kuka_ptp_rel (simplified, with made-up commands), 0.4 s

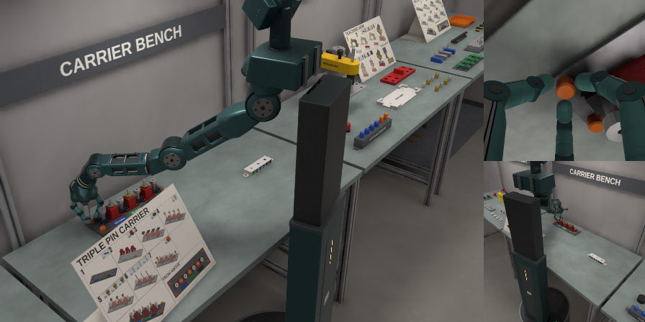R joints -24 50 36 -11 -48 -163, 645 239 33, 0 0 -100, -98 -21 0, 28, tips 0 -22 152, 20 11 152, -19 11 152. Torso joints 751. Base. Camera -527 1323 1174, 39 -76 -52, -89 -45 -1

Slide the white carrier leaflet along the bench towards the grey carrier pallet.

PTP_REL {A1 -0.01, A2 -0.82, A3 4.48, A4 0.58, A5 -3.57, A6 -0.89}
GRIP(31.0)
SET_thumb({thumb_x 0.0, thumb_y -2.3, thumb_z -0.1})
